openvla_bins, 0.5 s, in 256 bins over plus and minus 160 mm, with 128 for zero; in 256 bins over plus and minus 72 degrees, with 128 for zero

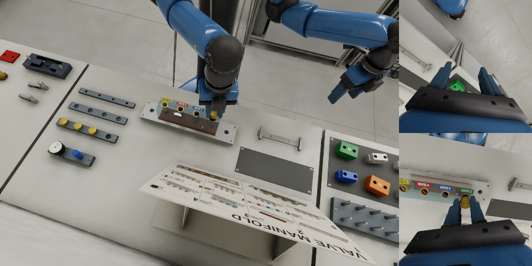R 42 -60 662, -4 44 90, 100 -2 5, 24. L 443 -115 706, -3 44 90, 95 -25 16, 64. Base. Camera 1534, 3 -44 -90

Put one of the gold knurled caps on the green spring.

128 130 132 128 128 128 1 128 128 128 128 128 128 173 128 128 128
